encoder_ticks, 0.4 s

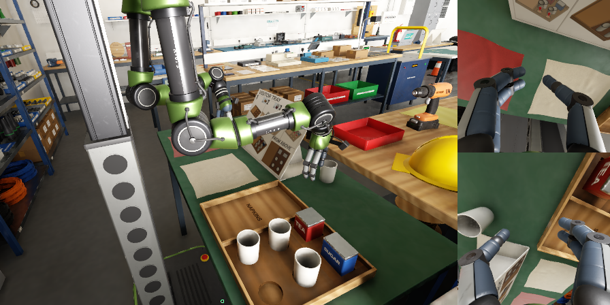R joints 13 -5 105 27 -70 138, 480 -263 127, -2 2 -100, -89 -45 1, 79, tips 0 -48 145, 12 47 147, -12 47 147. L joints 15 -17 116 40 -99 92, 354 222 128, 0 0 -100, 18 -98 0, 27, tips 0 23 146, 12 -21 147, -12 -21 147. Torso joints 816. Base. Camera -44 -798 579, 33 82 -47, 92 -39 -4
2195,1991,3240,2351,1251,3618,79,0,-48,145,12,47,147,-12,47,147,2223,1851,3365,2508,918,3090,27,0,23,146,12,-21,147,-12,-21,147,816,0,0,2048

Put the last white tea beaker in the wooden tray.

2072,2148,3059,2262,1340,3758,79,0,-48,145,12,47,147,-12,47,147,2223,1850,3365,2509,917,3090,28,0,23,146,12,-22,147,-12,-22,147,816,0,0,2048
